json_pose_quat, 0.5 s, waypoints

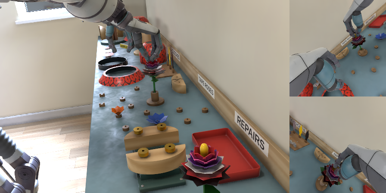R 718 29 199, 8 2 -100, 97 24 8, 0, tips 21 50 153, 35 71 155, 8 63 151. L 596 237 196, 0 0 -100, -99 14 0, 47, tips 21 -24 153, 34 -92 155, 9 -92 155. Base. Camera 692 -1054 503, -1 92 -40, 99 -3 -10
{"right": {"position": [0.718, 0.029, 0.199], "rotation": [0.024, 0.615, 0.788, 0.031], "gripper": 0.000, "thumb": [0.021, 0.050, 0.153], "index": [0.035, 0.071, 0.155], "middle": [0.008, 0.063, 0.151]}, "left": {"position": [0.596, 0.237, 0.196], "rotation": [0.002, -0.656, 0.754, 0.001], "gripper": 0.047, "thumb": [0.021, -0.024, 0.153], "index": [0.034, -0.092, 0.155], "middle": [0.009, -0.092, 0.155]}, "base": [0.000, 0.000, 0.000]}

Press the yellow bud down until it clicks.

{"right": {"position": [0.718, 0.028, 0.200], "rotation": [0.021, 0.615, 0.788, 0.023], "thumb": [0.022, 0.052, 0.152], "index": [0.033, 0.066, 0.154], "middle": [0.008, 0.068, 0.153]}, "left": {"position": [0.599, 0.237, 0.195], "rotation": [0.001, -0.656, 0.754, 0.002]}}
